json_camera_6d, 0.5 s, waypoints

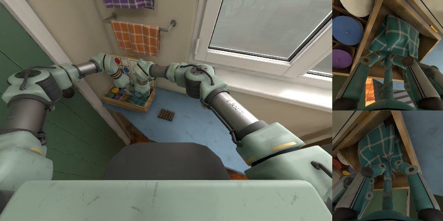R -160 -105 731, -21 36 91, 19 93 -32, 0, tips 0 -5 148, 10 7 148, -6 3 148. L -232 -123 744, 27 48 83, 70 -69 18, 0, tips 0 4 148, 8 -7 150, -7 -3 148. Base. Head 0 54. Camera 619, 0 -58 -82
{"right": {"position": [-0.160, -0.105, 0.731], "rotation": [0.957, -0.107, 0.268, 0.194, 0.927, -0.321], "gripper": 0.000, "thumb": [0.000, -0.005, 0.148], "index": [0.010, 0.007, 0.148], "middle": [-0.006, 0.003, 0.148]}, "left": {"position": [-0.232, -0.123, 0.744], "rotation": [-0.663, -0.535, 0.524, 0.699, -0.693, 0.177], "gripper": 0.000, "thumb": [0.000, 0.004, 0.148], "index": [0.008, -0.007, 0.150], "middle": [-0.007, -0.003, 0.148]}, "base": [0.000, 0.000, 0.000], "head": [-0.002, 0.950]}

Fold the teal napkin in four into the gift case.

{"right": {"position": [-0.167, -0.085, 0.735], "rotation": [0.964, -0.109, 0.244, 0.204, 0.888, -0.411], "gripper": 0.020, "thumb": [0.000, 0.016, 0.136], "index": [-0.015, -0.009, 0.131], "middle": [0.018, -0.010, 0.130]}, "left": {"position": [-0.238, -0.102, 0.748], "rotation": [-0.657, -0.525, 0.541, 0.718, -0.653, 0.239], "gripper": 0.021, "thumb": [0.000, -0.015, 0.136], "index": [-0.019, 0.011, 0.130], "middle": [0.016, 0.009, 0.131]}, "base": [0.000, 0.000, 0.000], "head": [-0.001, 0.950]}
